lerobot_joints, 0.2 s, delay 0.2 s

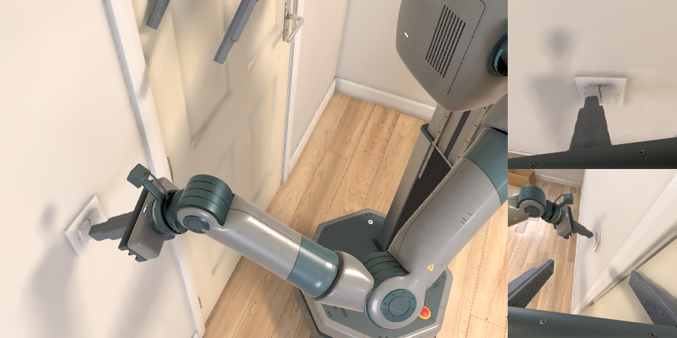R joints 157 22 -147 129 64 -18 -99, 590 -69 1441, 62 39 -68, 62 -77 12, 128. L joints 48 21 -31 92 -140 69 4, 824 108 1210, 68 -42 -60, -52 -85 0, 0. Torso joints 944. Camera 715 615 1968, -21 -57 -79, -94 34 0
{"right_j1.pos": 156.7, "right_j2.pos": 22.1, "right_j3.pos": -146.5, "right_j4.pos": 129.4, "right_j5.pos": 63.8, "right_j6.pos": -18.0, "right_j7.pos": -99.2, "right_grip.pos": 100, "left_j1.pos": 48.0, "left_j2.pos": 20.6, "left_j3.pos": -31.4, "left_j4.pos": 92.3, "left_j5.pos": -140.0, "left_j6.pos": 69.3, "left_j7.pos": 4.3, "left_grip.pos": 0, "t1.pos": 943.7}

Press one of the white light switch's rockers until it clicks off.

{"right_j1.pos": 156.6, "right_j2.pos": 22.1, "right_j3.pos": -146.7, "right_j4.pos": 129.2, "right_j5.pos": 63.8, "right_j6.pos": -17.8, "right_j7.pos": -99.3, "right_grip.pos": 100, "left_j1.pos": 49.6, "left_j2.pos": 18.5, "left_j3.pos": -32.3, "left_j4.pos": 88.7, "left_j5.pos": -140.9, "left_j6.pos": 68.1, "left_j7.pos": 3.7, "left_grip.pos": 0, "t1.pos": 943.7}
